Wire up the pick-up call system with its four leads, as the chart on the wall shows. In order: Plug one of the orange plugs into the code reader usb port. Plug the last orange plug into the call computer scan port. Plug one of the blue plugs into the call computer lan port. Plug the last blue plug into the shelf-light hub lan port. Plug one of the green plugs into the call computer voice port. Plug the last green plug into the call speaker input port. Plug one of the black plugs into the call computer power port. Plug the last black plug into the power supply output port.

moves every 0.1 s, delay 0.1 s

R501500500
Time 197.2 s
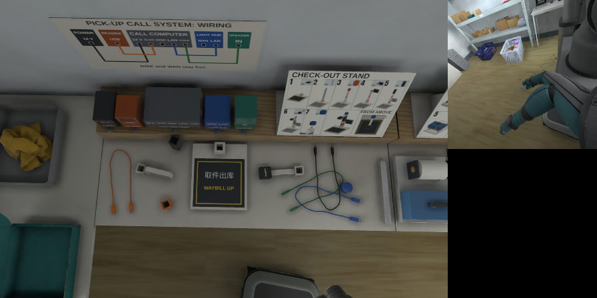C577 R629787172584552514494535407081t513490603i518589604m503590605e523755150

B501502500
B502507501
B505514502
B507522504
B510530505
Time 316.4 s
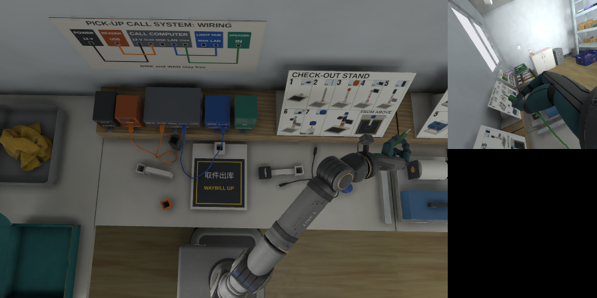C577 R614689297553533578583500444000t514530605i513549605m505538553e522708219

R506492498
hold
hold
hold
hold
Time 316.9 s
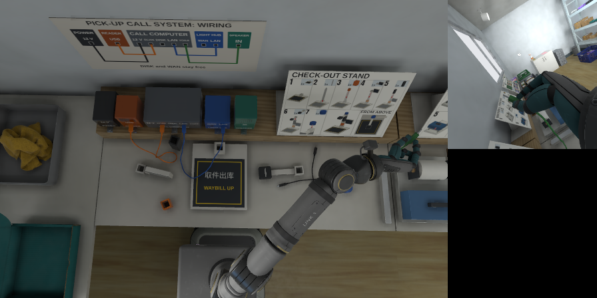C577 R617685295558521579581500441000t513530605i513549606m505538553e521708219

hold
hold
hold
hold
hold
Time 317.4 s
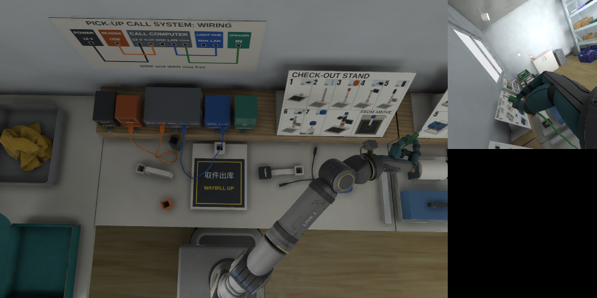C577 R617685296558521579581500441000t513530605i513549606m505538553e521708219

hold
hold
hold
hold
hold
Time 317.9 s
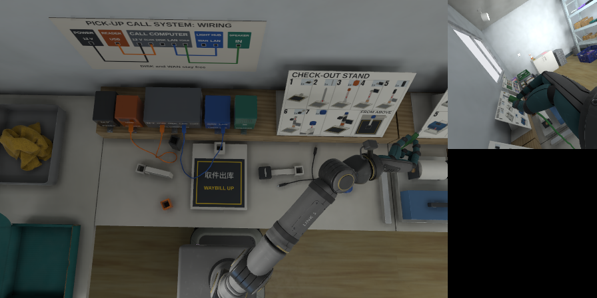C577 R617685296558521579581500441000t513530605i513549606m505538553e521708219

hold
hold
hold
hold
hold
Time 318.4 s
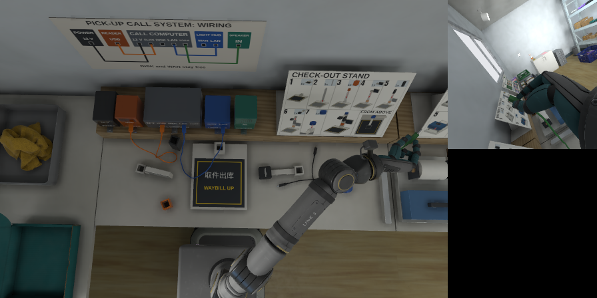C577 R617685296558521579581500441000t513530605i513549606m505538553e521708219

hold
hold
hold
hold
hold
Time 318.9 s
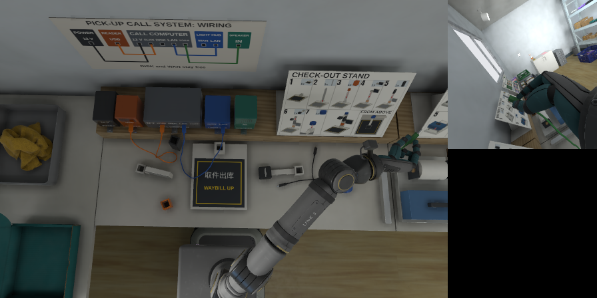C577 R617685296558521579581500441000t513530605i513549606m505538553e521708219

hold
hold
hold
hold
hold
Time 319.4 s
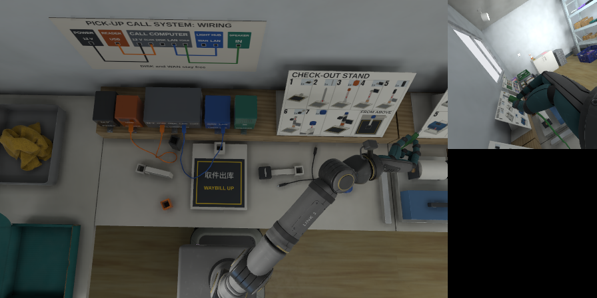C577 R617685296558521579581500441000t513530605i513549606m505538553e521708219

hold
hold
hold
hold
hold
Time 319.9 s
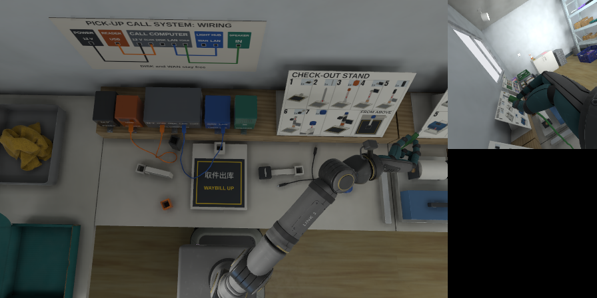C577 R617685296558521579581500441000t513530605i513549606m505538553e521708219

hold
hold
hold
hold
hold
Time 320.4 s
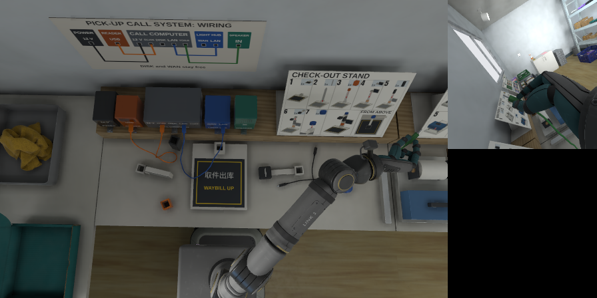C577 R617685296558521579581500441000t513530605i513549606m505538553e521708219

hold
hold
hold
hold
hold
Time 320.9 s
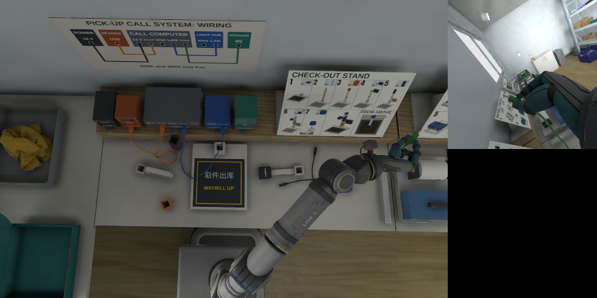C577 R617685296558521579581500441000t513530605i513549606m505538553e521708219

hold
hold
hold
hold
hold
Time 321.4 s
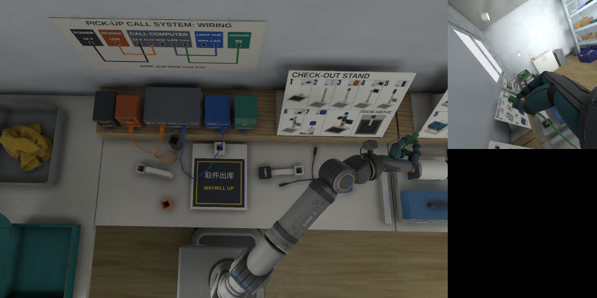C577 R617685296558521579581500441000t513530605i513549606m505538553e521708219

hold
hold
hold
hold
hold
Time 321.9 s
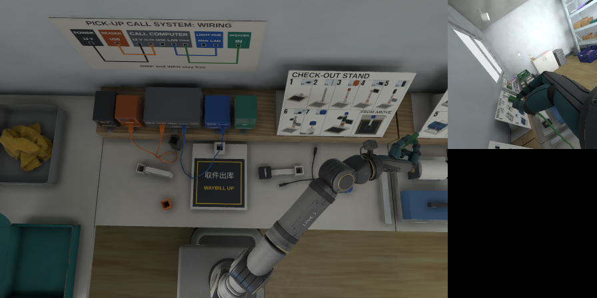C577 R617685296558521579581500441000t513530605i513549606m505538553e521708219

hold
hold
hold
hold
hold
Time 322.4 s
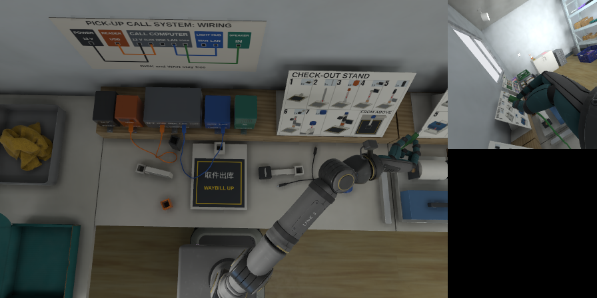C577 R617685296558521579581500441000t513530605i513549606m505538553e521708219

hold
hold
hold
hold
hold
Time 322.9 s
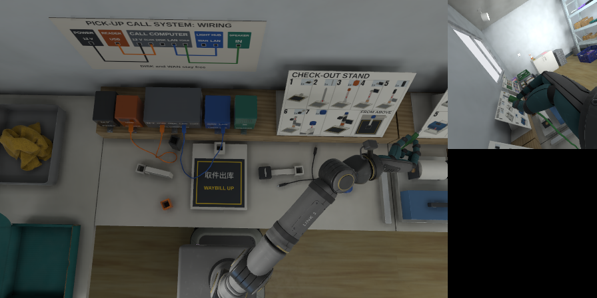C577 R617685296558521579581500441000t513530605i513549606m505538553e521708219

hold
hold
hold
hold
hold
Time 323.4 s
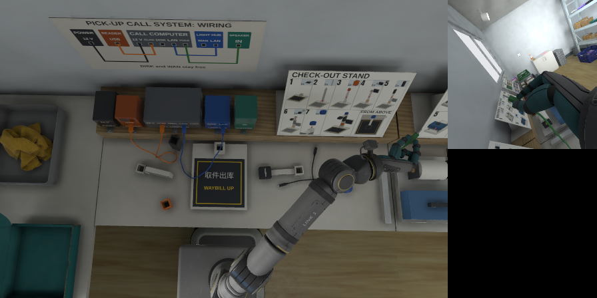C577 R617685296558521579581500441000t513530605i513549606m505538553e521708219

hold
hold
hold
R497500500499500501500
R483500496496503503500
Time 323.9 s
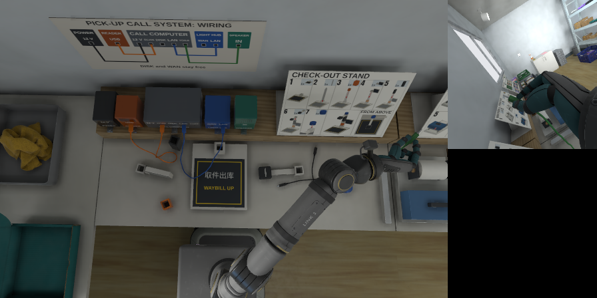C577 R617685296558521579581500441000t513530605i513549606m505538553e521708219

R466500492492507506500
R450500488489511509500
R441501485487514511500t501508497i501491497
R438501484486515513500t502510496i502490496
R436502484486515514500t501512496i502488495
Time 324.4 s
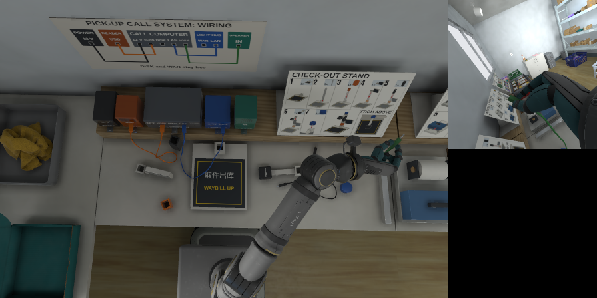C577 R604685292563533570575500433000t513530604i513549605m505538553e517706216

R436503485487515515500t501513496i502487495m500500499
R437506485487515515500t501515494i502486494
R437511487488515515500i503485494
R438517489489514515500t502515494
R440525492491509513500
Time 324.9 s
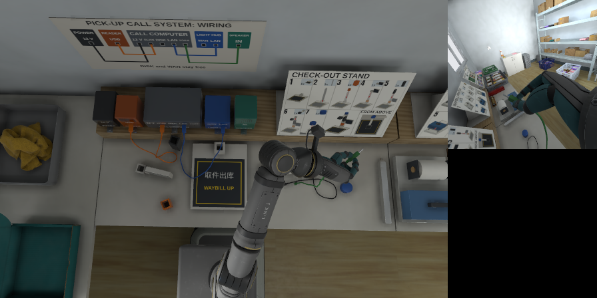C577 R579687285566556549560500420000t513531604i513548605m505538553e512707219

R442532495493503510500
R445540498494498508500
R448545500495496507500
R451549503495495507500
R453551505495495507500
